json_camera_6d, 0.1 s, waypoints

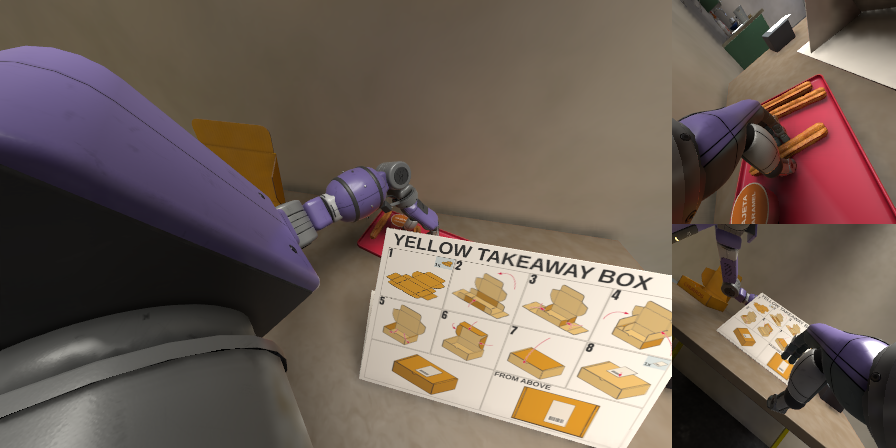R 279 444 109, -1 14 99, -2 -99 14, 62, tips 15 8 124, 21 85 125, 4 86 125, -12 86 122. L 235 53 658, 0 72 69, -95 -21 23, 27, tips 15 -26 125, 21 -68 125, 4 -68 125, -13 -68 122. Base. Head 59 44. Camera 1293, 0 -72 -69
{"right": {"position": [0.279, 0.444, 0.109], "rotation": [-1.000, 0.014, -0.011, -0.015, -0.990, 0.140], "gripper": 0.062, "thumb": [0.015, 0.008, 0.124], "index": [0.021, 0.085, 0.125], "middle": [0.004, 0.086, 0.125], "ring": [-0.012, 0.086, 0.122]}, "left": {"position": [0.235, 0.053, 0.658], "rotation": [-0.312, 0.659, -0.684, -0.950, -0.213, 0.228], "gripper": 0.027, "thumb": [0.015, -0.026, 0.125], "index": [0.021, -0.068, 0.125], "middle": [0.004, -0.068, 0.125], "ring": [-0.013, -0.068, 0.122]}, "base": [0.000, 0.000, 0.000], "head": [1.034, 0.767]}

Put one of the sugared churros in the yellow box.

{"right": {"position": [0.278, 0.444, 0.108], "rotation": [-1.000, 0.014, -0.012, -0.016, -0.988, 0.154], "gripper": 0.063, "thumb": [0.015, 0.009, 0.124], "index": [0.021, 0.086, 0.126], "middle": [0.004, 0.086, 0.126], "ring": [-0.012, 0.086, 0.122]}, "left": {"position": [0.235, 0.053, 0.658], "rotation": [-0.315, 0.660, -0.683, -0.949, -0.213, 0.232], "gripper": 0.014, "thumb": [0.015, -0.032, 0.124], "index": [0.021, -0.063, 0.125], "middle": [0.004, -0.065, 0.125], "ring": [-0.013, -0.062, 0.122]}, "base": [0.000, 0.000, 0.000], "head": [1.016, 0.769]}
